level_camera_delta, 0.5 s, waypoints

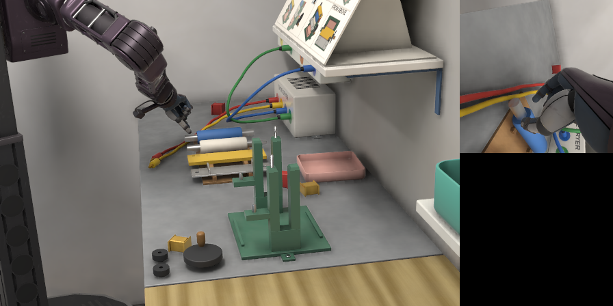R -143 571 1817, 54 84 7, -13 1 99, 17, tips 13 19 105, 13 60 105, 5 36 62, -9 34 53, -18 32 49. Base. Camera 1447, -2 34 94, 100 5 0

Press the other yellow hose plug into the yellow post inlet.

R500469500500500500501t500499500i500500500m500500501r500500502l500500500 B500500500
